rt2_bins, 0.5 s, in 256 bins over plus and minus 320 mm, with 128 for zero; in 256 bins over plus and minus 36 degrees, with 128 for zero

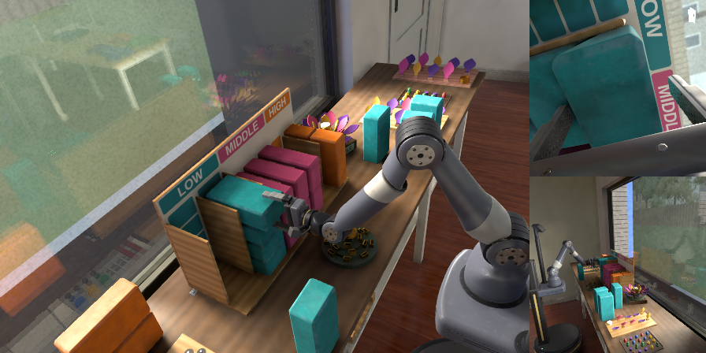R 668 150 281, 100 0 -6, 6 0 100, 107. Base. Camera 69 848 1094, 52 -61 -60, -82 -55 -16

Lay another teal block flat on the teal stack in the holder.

0 114 128 128 128 128 128 8 128 128 128
